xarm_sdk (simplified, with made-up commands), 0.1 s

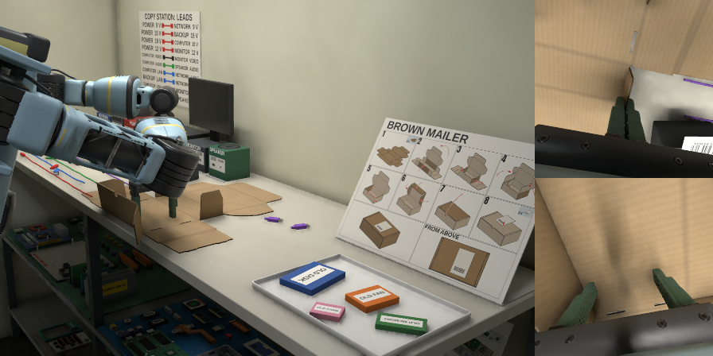R 461 51 15, 0 1 -100, 100 -1 0, 83. L 598 226 61, 2 -2 -100, 1 100 -2, 2. Base. Camera -192 -1213 495, 60 76 -26, 79 -62 1
right.set_servo_cartesian([461.3, 50.9, 14.8, -180.0, -0.3, 89.5])
right.set_gripper_position(645)
left.set_servo_cartesian([597.9, 226.0, 61.1, -179.1, 0.9, 179.6])
left.set_gripper_position(15)
base.move(0.0, 0.0, 0.0)

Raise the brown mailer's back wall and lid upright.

right.set_servo_cartesian([461.2, 49.4, 2.0, -179.6, 0.0, 89.1])
right.set_gripper_position(649)
left.set_servo_cartesian([588.1, 229.8, 68.7, -180.2, 2.9, 179.5])
left.set_gripper_position(35)
base.move(-0.1, 0.1, 0.0)
